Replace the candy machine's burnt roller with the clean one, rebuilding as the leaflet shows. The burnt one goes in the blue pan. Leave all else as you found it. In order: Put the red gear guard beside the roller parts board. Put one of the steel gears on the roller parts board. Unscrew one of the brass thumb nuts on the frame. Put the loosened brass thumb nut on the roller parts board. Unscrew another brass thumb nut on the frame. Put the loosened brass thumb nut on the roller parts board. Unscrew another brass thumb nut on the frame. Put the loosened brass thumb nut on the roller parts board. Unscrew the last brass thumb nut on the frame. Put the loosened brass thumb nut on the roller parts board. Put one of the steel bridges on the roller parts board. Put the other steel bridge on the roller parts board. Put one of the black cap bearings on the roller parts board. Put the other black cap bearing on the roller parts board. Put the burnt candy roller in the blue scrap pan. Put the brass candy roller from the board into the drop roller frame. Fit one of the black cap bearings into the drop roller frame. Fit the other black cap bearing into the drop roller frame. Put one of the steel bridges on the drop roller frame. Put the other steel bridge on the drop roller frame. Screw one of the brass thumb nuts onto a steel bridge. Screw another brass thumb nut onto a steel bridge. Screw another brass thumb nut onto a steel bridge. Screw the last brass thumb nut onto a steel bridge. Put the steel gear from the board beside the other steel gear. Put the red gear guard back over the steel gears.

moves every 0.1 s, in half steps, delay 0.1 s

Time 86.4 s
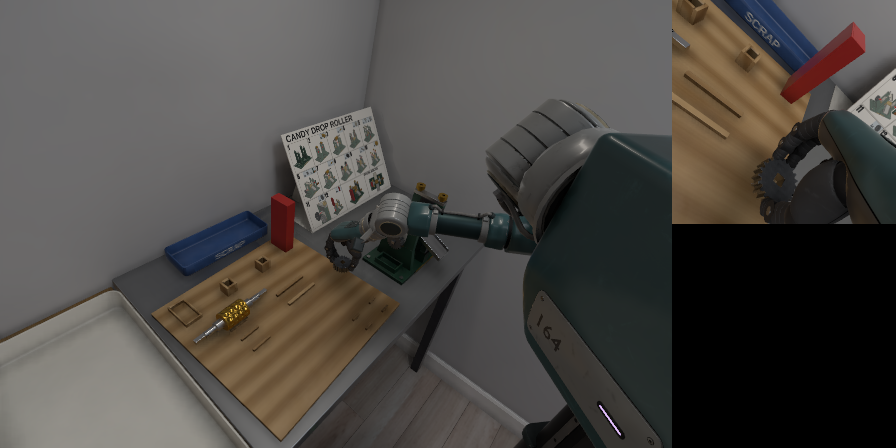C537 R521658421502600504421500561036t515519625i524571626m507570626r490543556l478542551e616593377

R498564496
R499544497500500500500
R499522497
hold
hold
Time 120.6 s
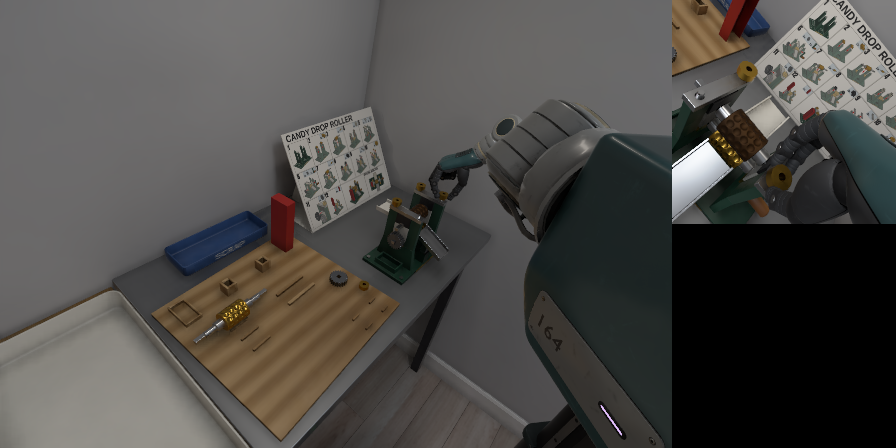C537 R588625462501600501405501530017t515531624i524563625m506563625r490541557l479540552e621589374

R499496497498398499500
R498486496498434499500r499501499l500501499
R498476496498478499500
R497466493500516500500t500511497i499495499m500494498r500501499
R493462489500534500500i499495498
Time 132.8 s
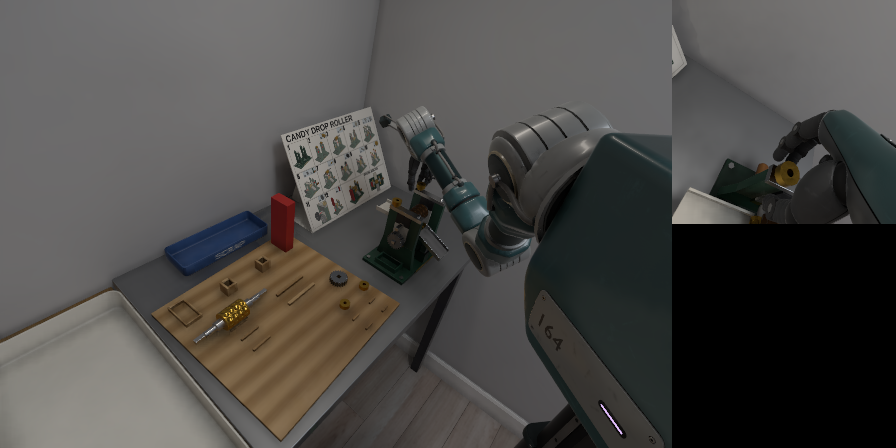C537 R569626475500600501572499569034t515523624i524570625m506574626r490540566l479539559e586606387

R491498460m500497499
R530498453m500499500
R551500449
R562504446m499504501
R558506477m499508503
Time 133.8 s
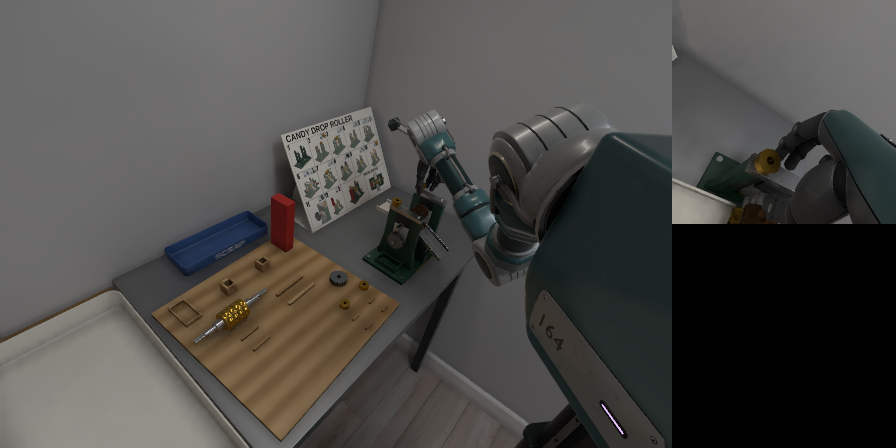C537 R575626469500600501573499569034t515524624i523574626m506571625r490540566l479539559e591607381

R447496515i500495499
R456498483i500499500m501494498
R491498460
R529498455
R551500449m499500500
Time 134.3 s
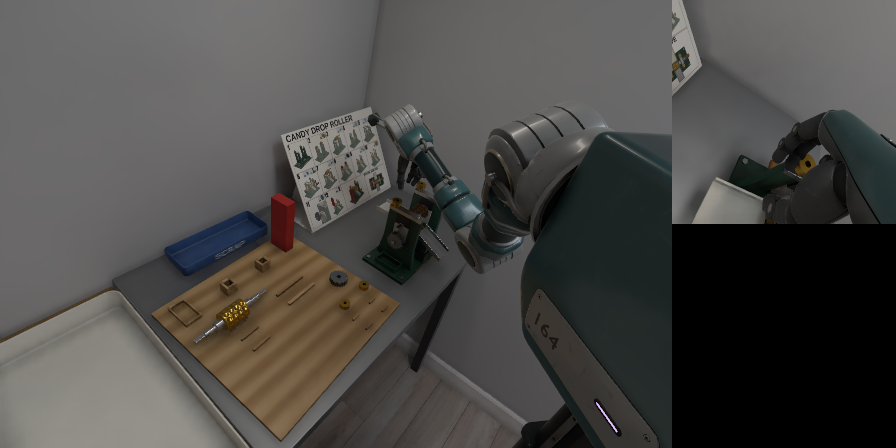C537 R564625472501600501572499569031t515523624i524570625m507570625r490540566l479539559e586607385

R562502446m498503501
R559506475m499508503
R547506514i500506501e520490502
R508502537m500501500
R471498541i500501500m500499500
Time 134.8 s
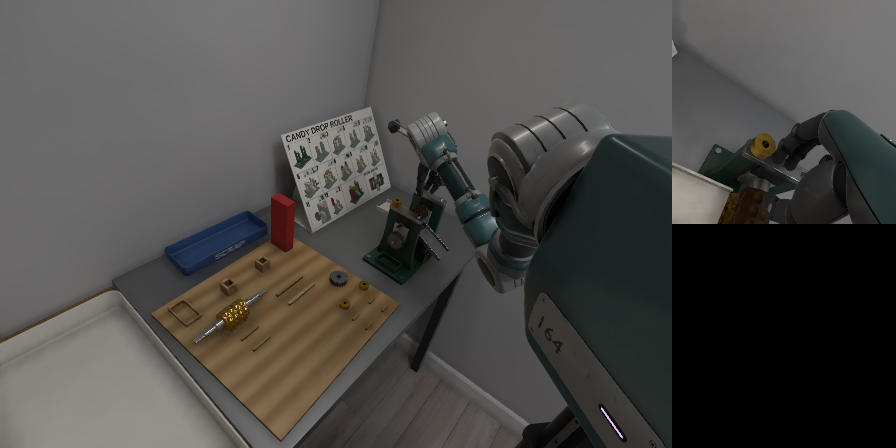C537 R577625466500600501572499569032t515523624i524570625m506571626r490540566l479539559e594607379

R471498534
R493498524i500496499
R509500512
hold
hold
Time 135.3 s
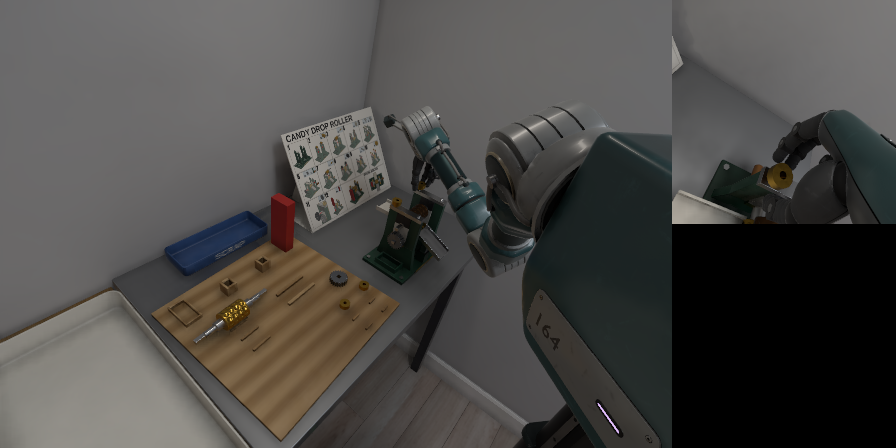C537 R574625473500600501572499569031t515523624i523570625m506570626r490540566l479539559e591606384

Ri500500501
hold
R495498492
R486498485
R474498489
R460498513i500500499
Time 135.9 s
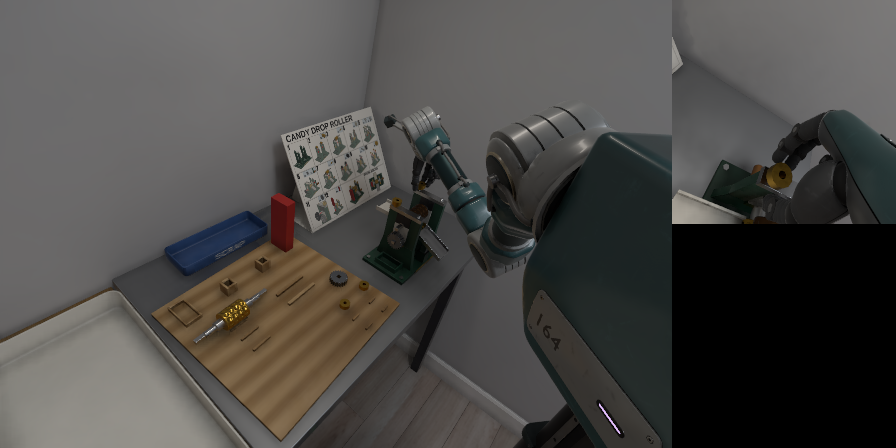C537 R574625472500600501572499569032t515523624i524570626m506570626r490540566l479539559e591606383

R450498522m500497499
R446498501i500499499m500494498
R469498470m500493498
R510496455m500498499e521510476
R545498452m500500501
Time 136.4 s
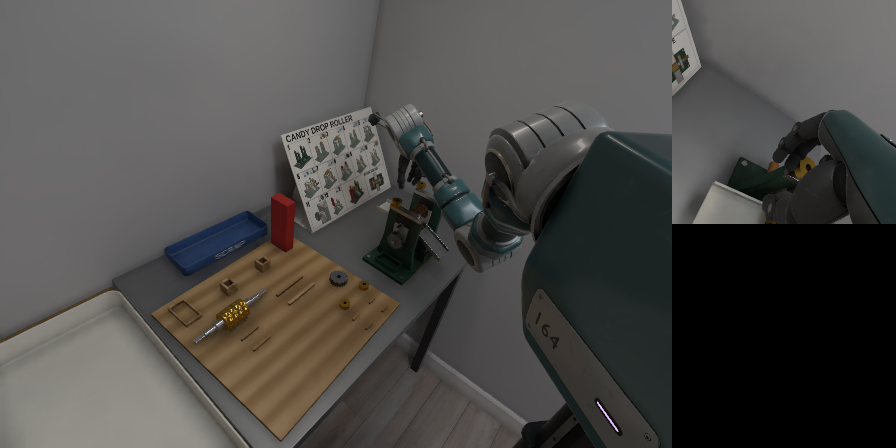C537 R564625473501600501572499569031t515523624i524570625m506569625r490540566l479539559e585607386

R560502447m499502501
R561506460m499507503
R553506497i500504501m499505501
R529504529i500506502m500501500
R487502541i500502501
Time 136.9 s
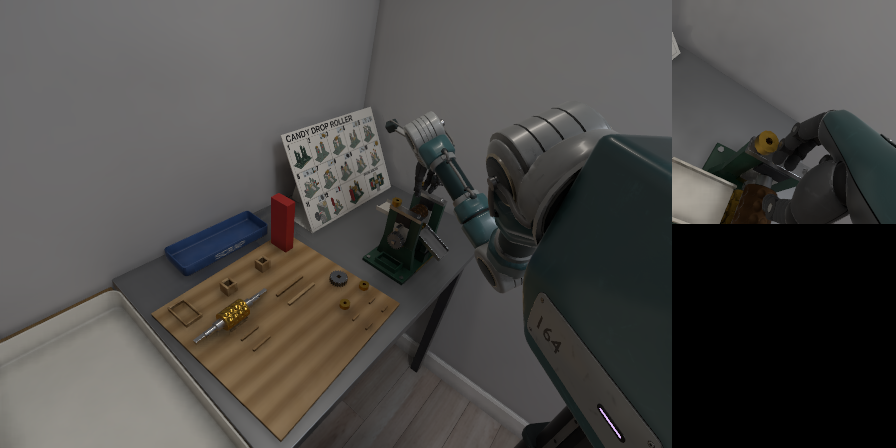C537 R575625464500600501572499569031t515523624i524569625m506570625r490540566l479539559e594609377

R455498541
R444496544i500498500
R457496542i500494499
R482498534m500495499e486480531
R514498511i500499500m500496499
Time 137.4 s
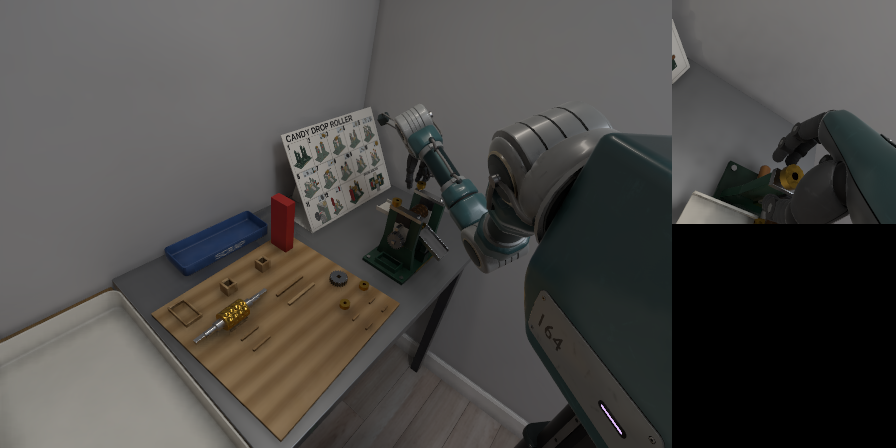C537 R569625475500600501572499569033t515523624i524570626m506573626r490540566l479539559e587605387

R537498480i500501500m500499500
R538500464
R523500474
hold
R498500499
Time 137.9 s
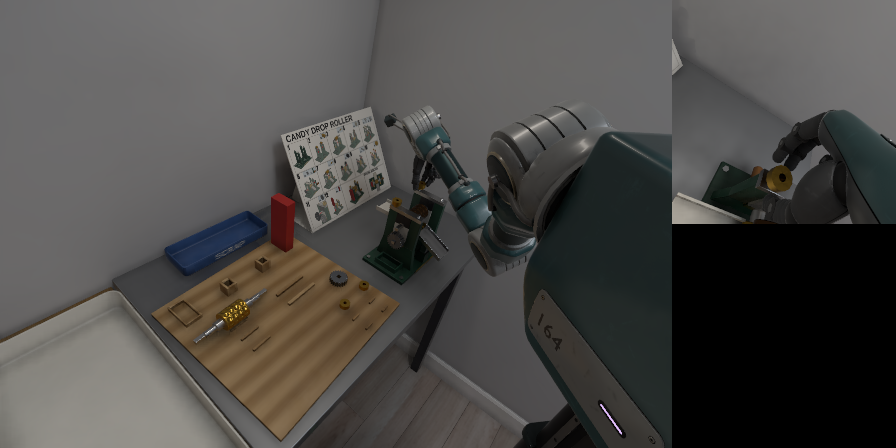C537 R575625473500600501572499569032t515523624i524570625m506570625r490540566l479539559e591605384

hold
Rt500502500i500498500m500498500
Rt500505500i500495500m500495500
R498498496500498500500m500495500
R498500496500496500500t500504500i500495500m500495500
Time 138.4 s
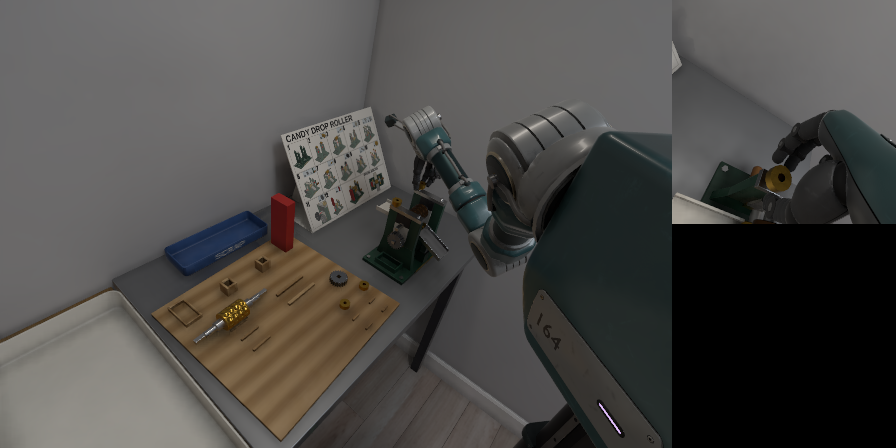C537 R575625473500600501572499569028t515525624i524568625m506568625r490540566l479539559e591605384

R499500497500494500500t500504500i500495500m500495500
R499500497500492500500t500504500i500499500m500500499
R498498496500484500500t500501499i500498499m500499499
R498500496500448500500t500506498i499496498m500496498r500500499l500500499
R499500497500408500500t501511497i499492498m500493498r500500497l500500497e576482466
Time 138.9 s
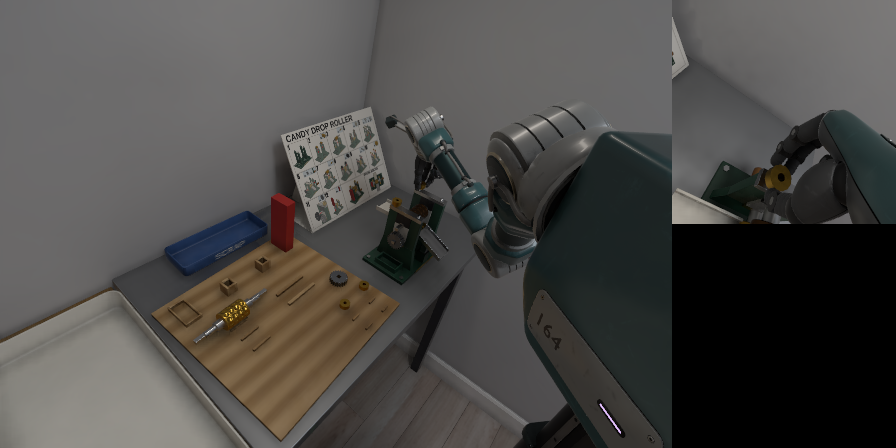C537 R575625473500600501567499574020t515529624i524565626m506564625r490540566l479539559e593605383

R499498497500384500500m500493498l501500497
R499498497502378501500t501512497m500493498r500500497
R499498497502380501500i499493498r500500497l501501498
R499498497501382503500l500500498
R499498497499386502500r500500497l500500498e536442529
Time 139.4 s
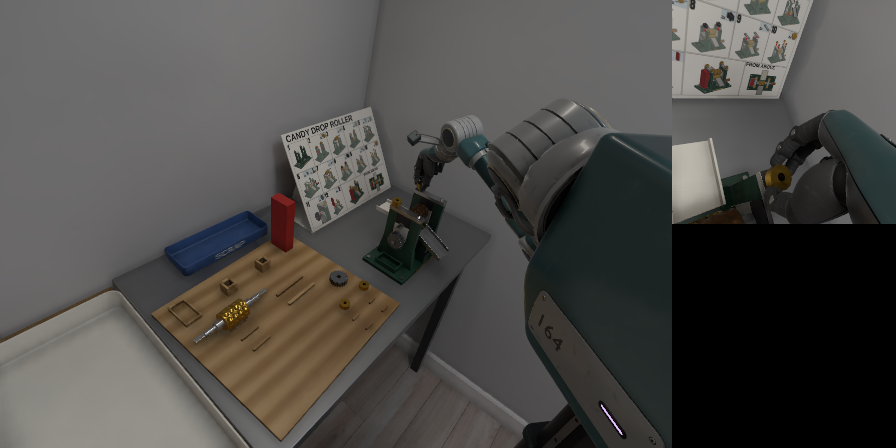C537 R575625473501600500473500596017t516531624i524563625m506563625r491540561l479540555e616594376

R499496497501388503500t500512496l500500498
R499498497502386501500r499501497l500501498e489458561
R499498497500382500500e457468579
R497498498500378500500
R497498498499378502500t500511497i498492498r500501499l500501498
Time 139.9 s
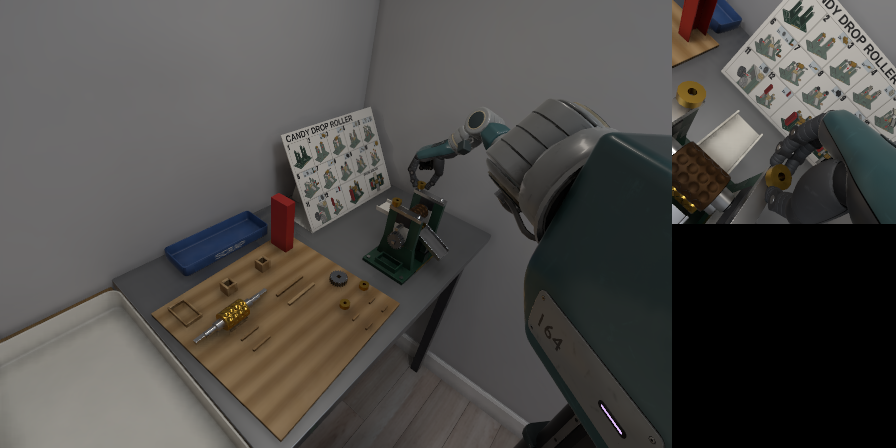C537 R575625473502600501408501539017t516531624i524564625m506563625r490540558l479541553e615585387

R499488497499410502500
R498478496
R497468493500502500500i499493498r500502499
R497462489501526498500
R487466476501532498500e516532470
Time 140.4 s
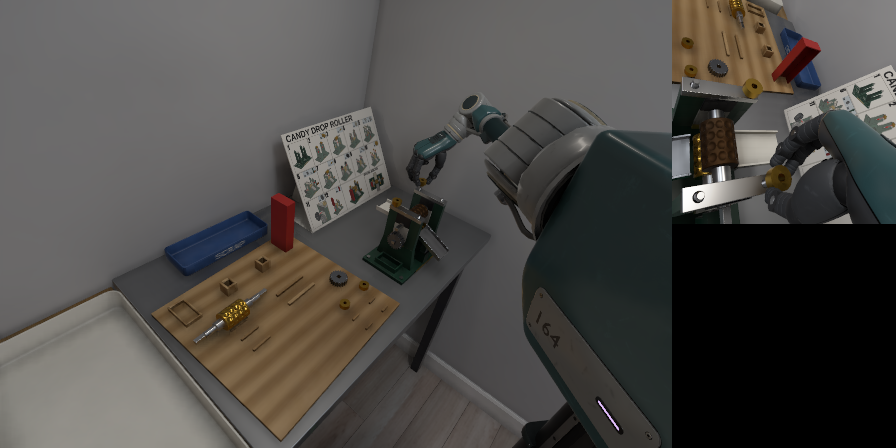C537 R575622473500600500402500482017t515530624i524563625m506563625r490542556l478542551e608576400

R470478457500524500500e505552461
R451490434500516500500e504560451
R438496412500510500500
R430500395500510500500
R427500387499510502500
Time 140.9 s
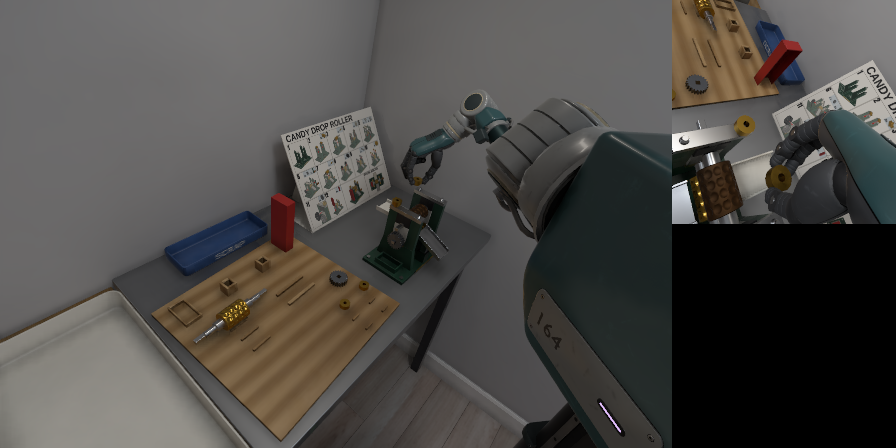C537 R565617459501600501400501502017t515530624i524563625m506563625r490543556l478542551e613591384

R426500386499510502500
R425500388497508501500
R425512391498508499500
R428526394500510500500e500532442
R434550400499510502500e496536432
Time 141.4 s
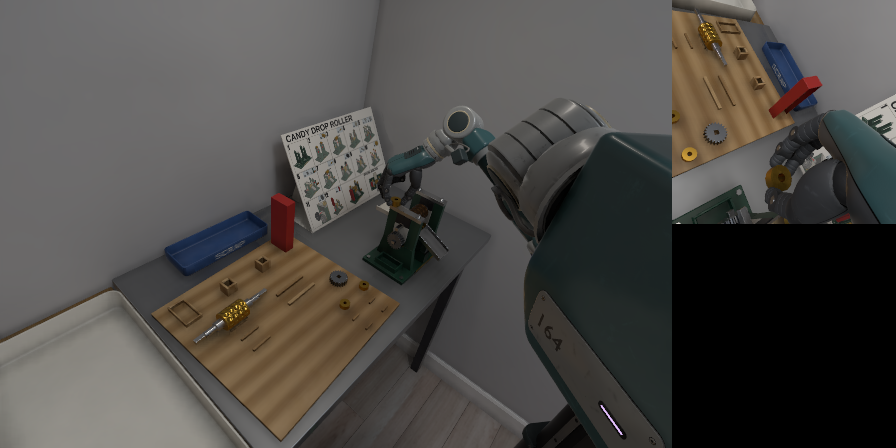C537 R546619432501600501401501510017t515530624i524563625m506563625r490543556l478542551e613601368

R440568409499510502500
R442582414499510502500
R443586415500510500500
R445588416500508500500e488522430
R447588417500508500500e514498457
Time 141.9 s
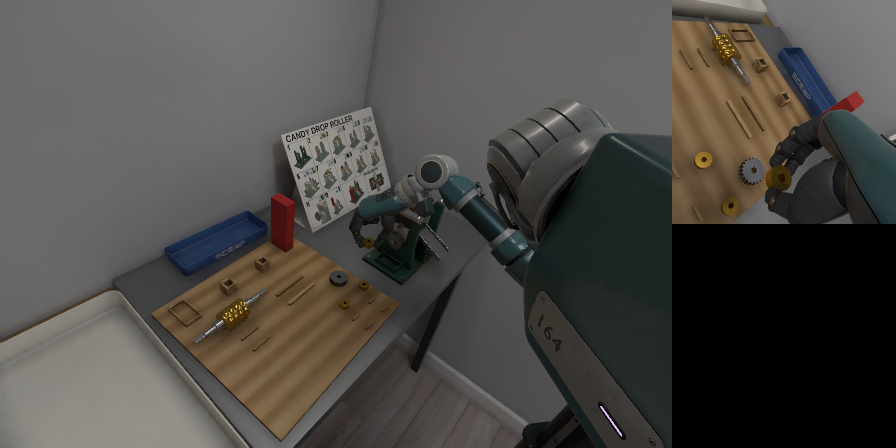C537 R533635412501600501402500518017t515530624i524563625m506563625r490543556l478542551e610609352

R448588420500510500500e528482484
R449588421500510500500e525480501
R459588436500508500500e518484513
R474586457e512490523
R487574478e508490530
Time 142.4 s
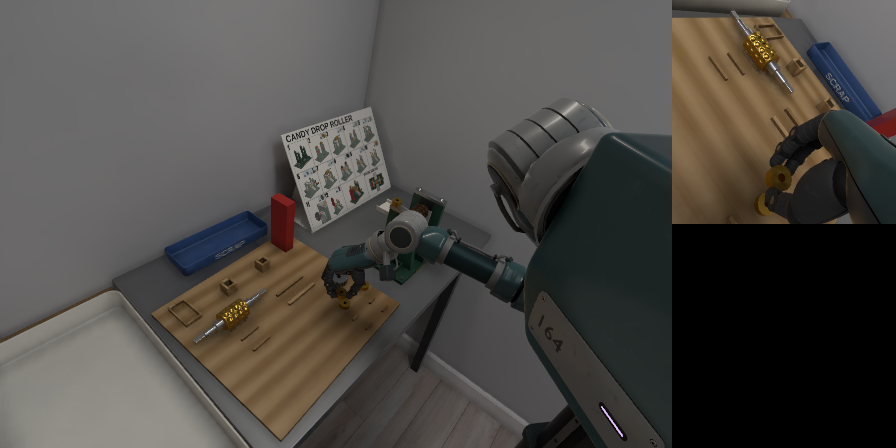C537 R520658393501600501403501525017t515530624i524563625m506563625r490543556l478542551e613607347

R497554493e507488535
R501530498e507488527
Re505494515
hold
hold
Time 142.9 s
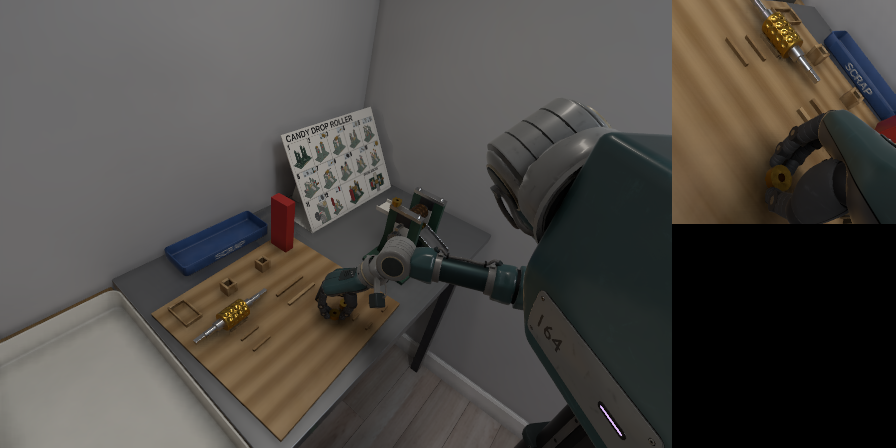C537 R519670390501600500403501526017t515530624i524563625m506563625r490543556l478542551e615604352

hold
R498500499
hold
R498500499
R498502499
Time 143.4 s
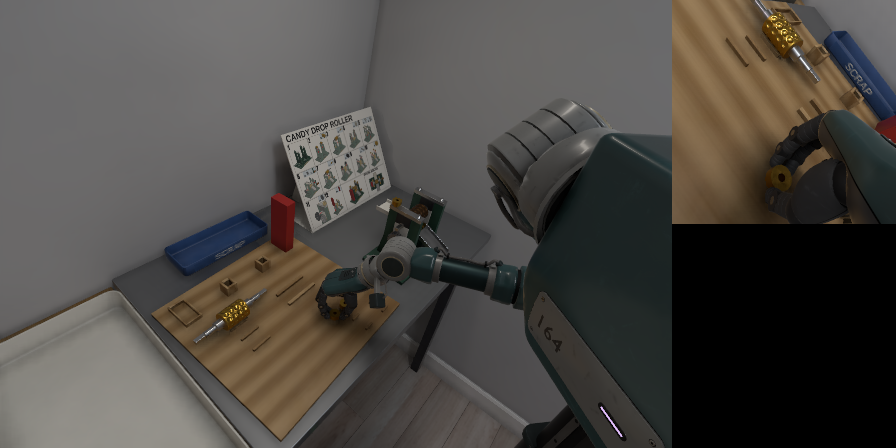C537 R519670390501600500403501526017t515530624i524563625m506563625r490543556l478542551e615605352

hold
hold
Rt501512497i498494498
R500500500t501506499i499497499m500497499e503496511
Rt500500499i501500500m500501500e506492517
R500498500t500499500i500501500e507488523
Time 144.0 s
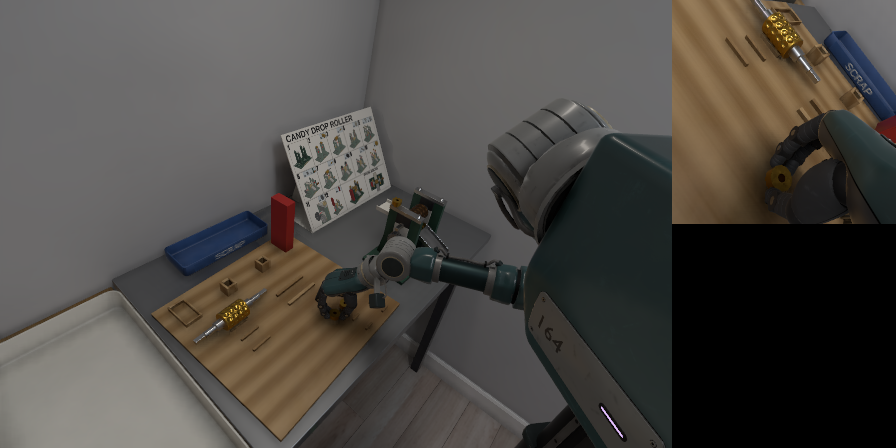C537 R518670390501600500403501526018t515530624i524563625m506562625r490543556l478542551e615604353

R498494499t500499500i500502500m500502500e507488523
R499476497t500498500i500502500m500502500e512480530
R501454498502502501500t500497500i500503500m500503500e519472535
R507432509502512501500t500494500i500506500m500507500r500499502l500499501e521474519
R513422524500524500500t500496500m500506500r500498506l500498505e516486496
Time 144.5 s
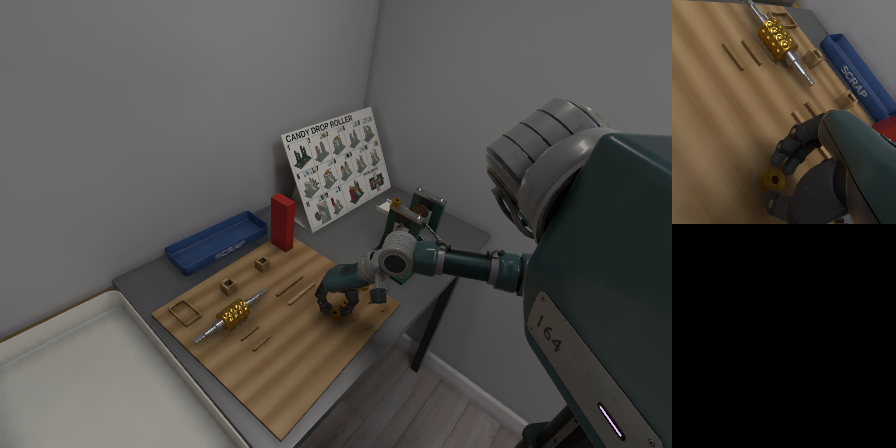C537 R519665391500600501403500526024t515527624i525566625m506566625r490543556l478542551e618600359

R526418546500542500500i499504500r500499504l500499504e509500468
R537420566500558500500t500499500r500499503l500500504e500512456
R546418579500570500500r500498503l501499504
R551412586500576500500r500498504l501499504
R551410591500580500500
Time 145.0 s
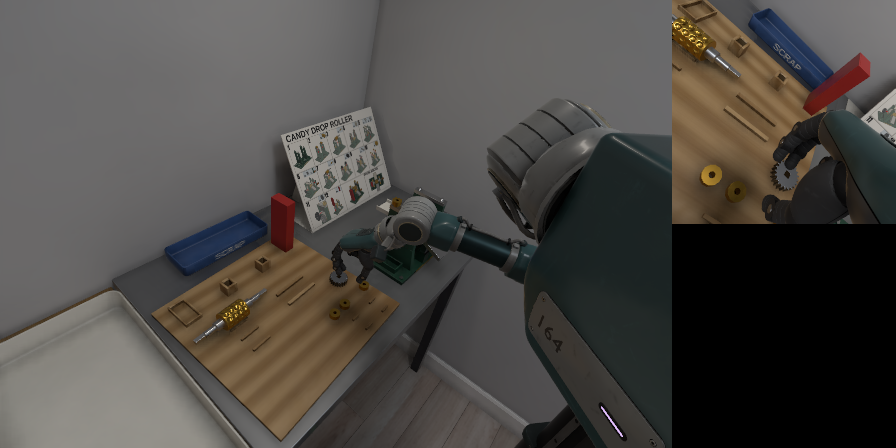C537 R528643405500600501425499566034t515522624i524572625m506572625r490540563l478539557e619601351

R553410592501582498500r500500502
R553414594501582498500r500501501
R554420597501582498500r500501501
R559442605501580498500
R560466606499578497500
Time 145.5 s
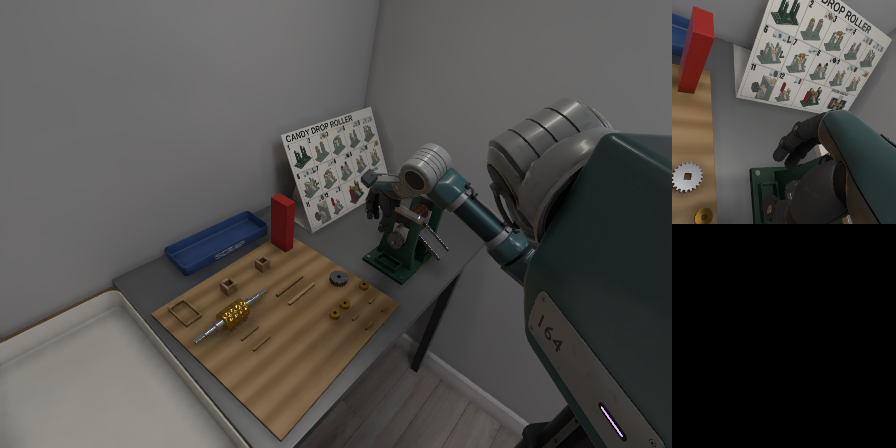C537 R542622429499600501485499599034t515522624i524572625m506572625r490540566l479539559e606609362

R557488596499568497500e453504563
R545500580501556498500e465500551
R531516553501538498500
R518532532501522498500
R507538511501510498500
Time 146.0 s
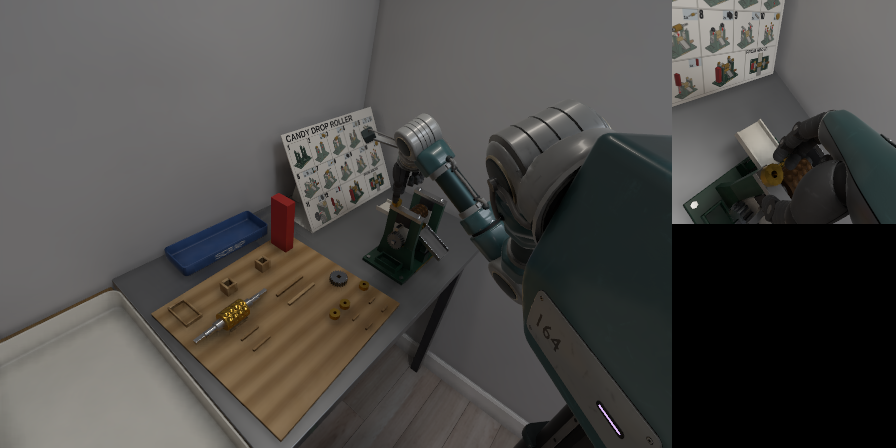C537 R553620449500600501531499595034t515522624i524572625m506572625r490540566l479539559e599609371

R501534503
R498520499
hold
R499502497
hold
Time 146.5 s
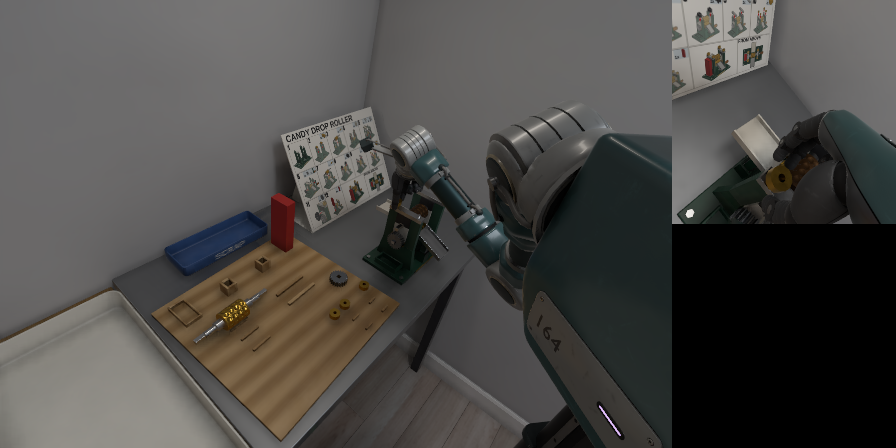C537 R554627451501600501535499594034t515522624i524572625m506572625r490540566l479539559e598611369

hold
hold
hold
R499496497
hold
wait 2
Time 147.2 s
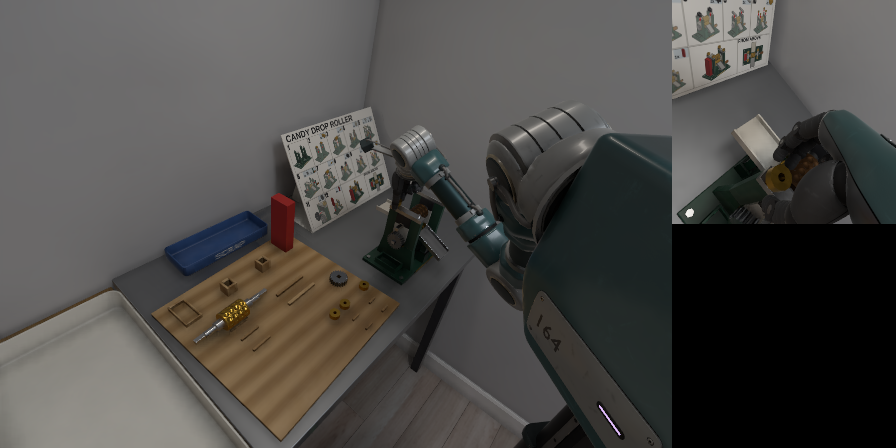C537 R554627450501600501535499594034t515522624i524572625m506572625r490540566l479539559e598611369

R493498484t500501500i500498500m500498500
R487498476t500504500
R466498487t500501500
R448498502t500503500i500496500m500496499
R446500489t501507498i499493498m500491497r500500498l500500498
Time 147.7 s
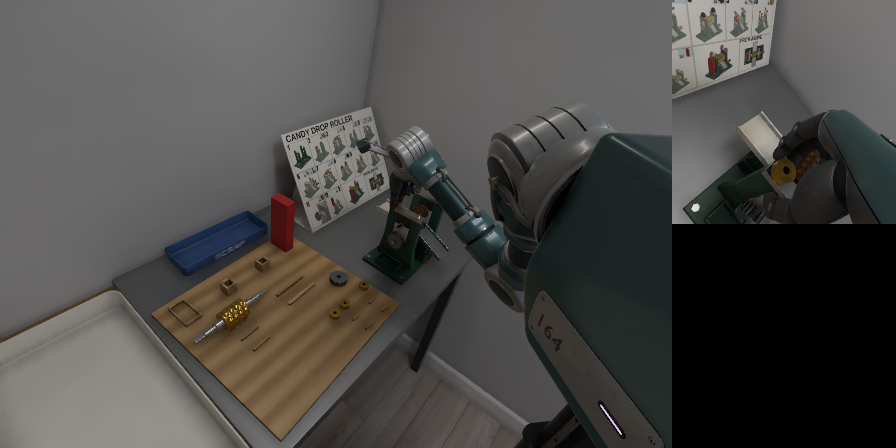C537 R552626449501600501536499593034t515525624i524571626m506576627r490540566l479539559e597611369

R467500466t501512497i499494498m500488496r500500497l501500497
R512498460t500497501i500502500m500498500r500500501l500500501e519500476
R548498470l500500502e540494468
R569502478t499492502m500504502
R577504483m499508502
